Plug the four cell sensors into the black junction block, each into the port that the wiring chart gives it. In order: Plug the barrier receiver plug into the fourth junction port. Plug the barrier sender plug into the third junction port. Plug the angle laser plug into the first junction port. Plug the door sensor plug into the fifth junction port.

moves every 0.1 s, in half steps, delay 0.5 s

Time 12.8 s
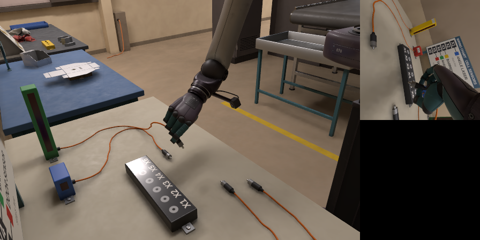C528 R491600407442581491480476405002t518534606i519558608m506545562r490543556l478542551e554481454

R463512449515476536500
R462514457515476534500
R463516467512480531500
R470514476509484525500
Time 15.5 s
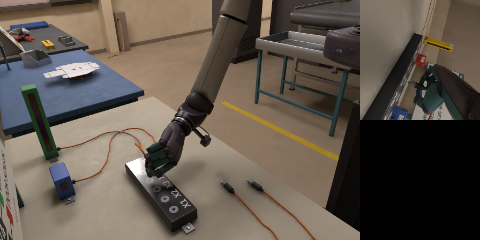C528 R473604385411541479522497402002t518534606i519558608m506545562r490543556l478542551e547502437

R503512504497500492500t502509496i502488493
R503514504495500493500t502511495i503486491
R504518503491500495500t502513494i503485490
R504520503491500495500t503515492i504483488
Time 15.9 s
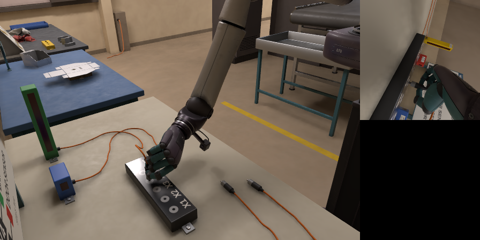C528 R473606385411541478522496403002t518534606i519558608m506545562r490543556l478542551e547504438

R504522503494500497500t503517491i504482488
R504522503496500499500t504519490i504480486
R504522503
R504518503t505519490
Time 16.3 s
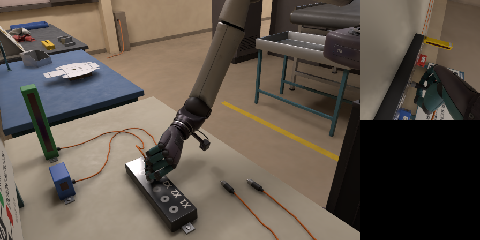C528 R473607385413543477522493403002t517534606i518558608m506545562r490543556l478542551e547505438

hold
hold
Rt505519489i504480488
hold
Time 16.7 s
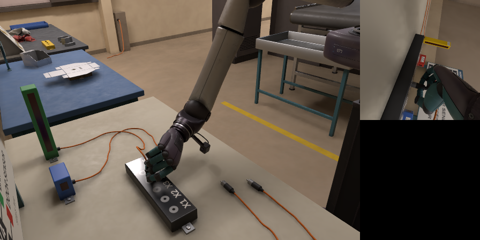C528 R473609385413543475522488403001t516535605i519558607m506545562r490543556l478542551e546508439

hold
R504508503506500499500
R504502501512500500500
R504498501514500502500
R504496499512500502500
R502494502
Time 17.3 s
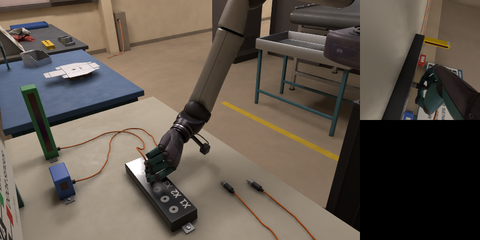C528 R473609385413543475522488403001t515535605i518558607m506545562r490543556l478542551e546509439

R502494502504500501500
R502494502t502516491i504484490l500500499
Rt501511494i503487493m500501499r500501499
Rt501513492i503485491
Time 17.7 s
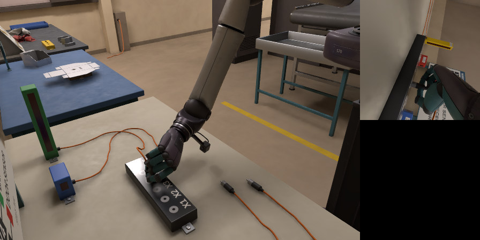C528 R473609385413544478522494403001t517535605i518558607m506545562r490543556l478542551e547506438

Rt502516491i504483489
Rt502518489i504482487m500499501
Rt501515492i503485490
R502498502t500505498i501494498m501500500
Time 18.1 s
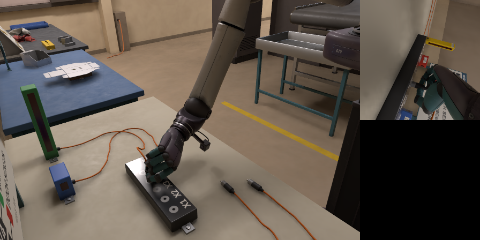C528 R473609385413544479522496403002t517534606i518558608m506546562r490544555l478542550e547505437

Rt500499500i500501500m500501499
R502500502t500496501i499503500
R502498502t500495500i499504499
R512490502t500491501i499509499m500499505r500500503l501498502
R527478502t500495500m500498508r500499505l501498505
R547466504500502498500i500505500m500500507r500497507
R565462503499504496500i500501500m500500506r500498504l501499506
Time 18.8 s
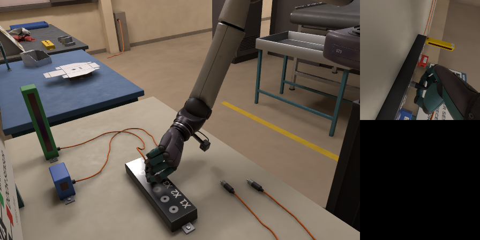C528 R473609385413544479522496403003t517534606i518559609m507545562r490544555l478542550e547505437

R579466501499512492500t500501500i500499500m500499505r500497504
R586470496496518488500m500499504r500498503l500500504e513444506
R588476492496528482500r500499503l500500502
R588480492495534478500m500500501
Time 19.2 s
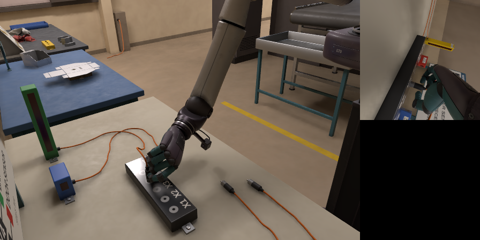C528 R475606386413544479522496403015t517525607i517568608m506544567r490543559l478540553e547500438

R589486490495540475500r500501501
R591490490495540475500
R591494490495540475500
R590498492497542474500
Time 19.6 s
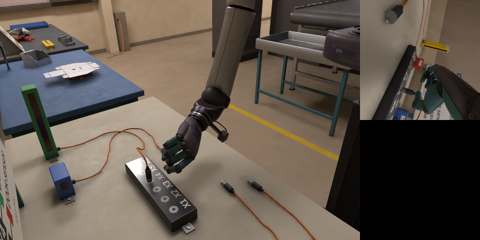C528 R488601386414548485514494401014t517526607i517568608m506544573r490539564l479539559e550490439

R587502490499542476500
R587506490499544478500e513486446
R587510488500546482500e510498442
R587516490500548484500
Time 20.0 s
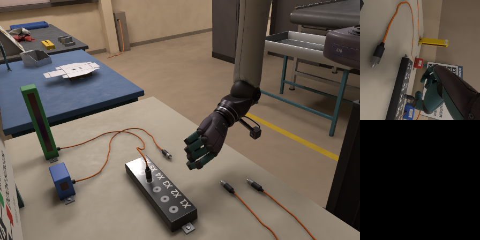C528 R504599385420560502490490401014t517527607i517568608m506544574r490540565l479539559e552482434

R586522492500546486500
R584526495496546486500
R578534496494546485500
R570542499492546483500
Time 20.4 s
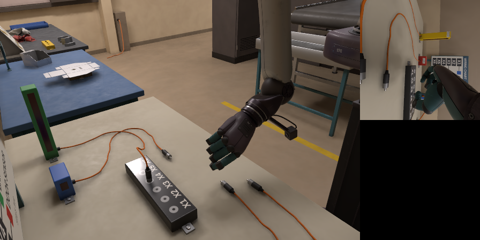C528 R517600384430570517468491406014t517527607i517568608m506544574r490540566l479539559e554480427

R555546501492542483500
R536544501492536483500e487546494
R519534504494528487500e488536504
R507526505495520491500
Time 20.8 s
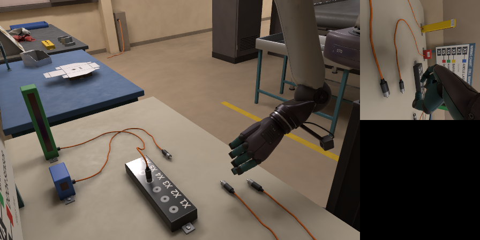C528 R534604382447577535440495420014t517527607i517568608m506544574r490540566l479539559e555484415

R503516504497512494500
hold
R500502502
R500500502
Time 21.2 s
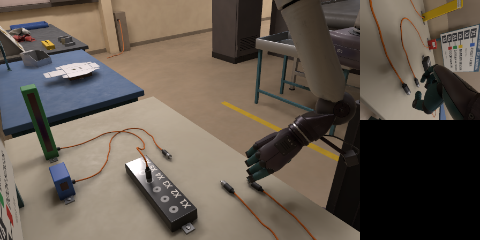C528 R544612382464583542422498437014t517527607i517568608m506544574r490540566l479539559e553492413

hold
hold
hold
R501508504
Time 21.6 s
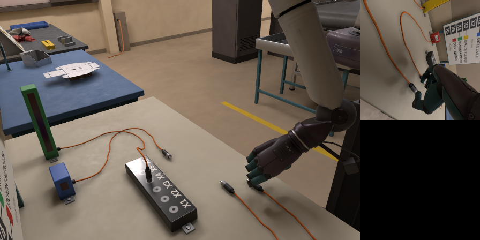C528 R544615383470585543418500443014t517527607i517568608m506544574r490540566l479539559e552494413

R499518504
R497528506
R497532506
R497528504
R501524504500498500500
R500516502
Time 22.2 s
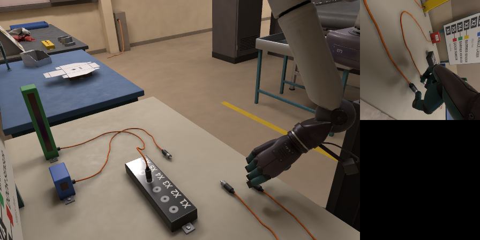C528 R544617383470585543418500443014t517527607i517568608m506544574r490540566l479539559e552495413

R501510504
hold
hold
Rt500505500i500496501
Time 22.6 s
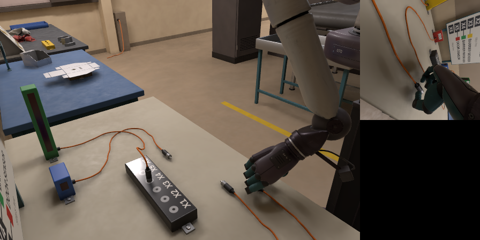C528 R543622383470585543418500443014t517527607i517568608m506544574r490540566l479539559e552499412

hold
Ri500495500
R503502504i500495500
Rt500501500i500495500
Rt500501500i500495500
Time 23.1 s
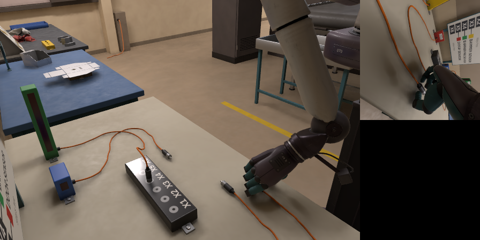C528 R543623383470585543418500442014t517527606i517567607m506544574r490540566l479539559e551500412

Rt500502500i500496500
Rt500503500i500500501
Rt501506497i501494497m500500499r500500499l500500499
Rt502514492i503486492m500500497r500500497l501500497
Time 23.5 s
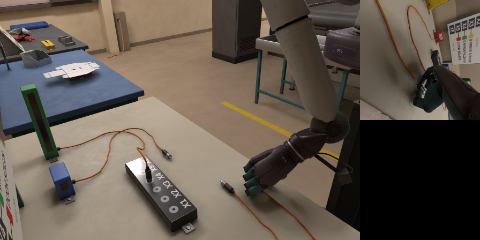C528 R543623383470585543418500442007t517531606i518563607m506543574r490540566l479539559e551500412

R503500504t503519488i504481487
R501488504500502500500i504481488m500500497r500500497
R499474504498504502500t502520488i504480488m500500497r500500497l501501498e498482514
R492462503494510503500t502518489i504481489m500500497l501500498
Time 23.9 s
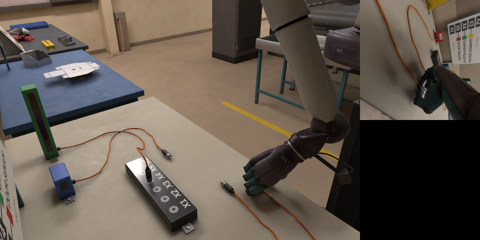C528 R543623383470585543418500442004t517533607i518560607m506543574r490540566l479539559e552500412

R488458502490518499500t501514492i503485492m500500497r500500497l500500498
R482458500491530495500t500510494i502489494m500500497l500500498
R478460501494538489500t500509495i502490495m500500497r500501497l500500498
R472462500496544488500m500500497l500501498
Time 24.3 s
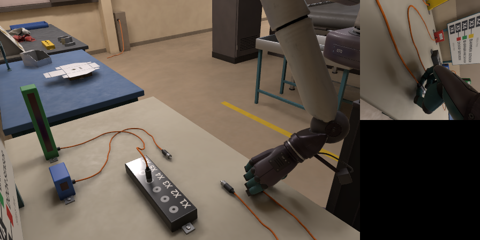C528 R543622384470585543418500443002t518534606i519559607m506544570r490540562l479539556e552499412

R468466500499548490500m500500497r500501498l500501498
R466468501497548496500
R466472501494548501500m500501499r499501499l500501499e497498510
R464472501491548505500e497500510
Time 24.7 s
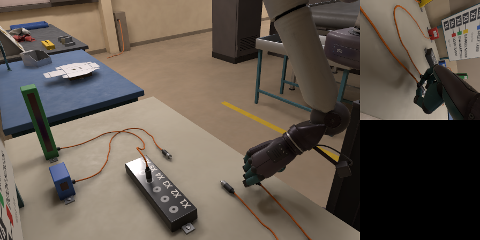C528 R542616384474587542413498451002t518534606i518559608m506544567r490540559l479539554e551495416

R464476503489546510500e495506511
R462478503490544513500t500509495r500502499
R462480503488544518500
R462480503487542520500
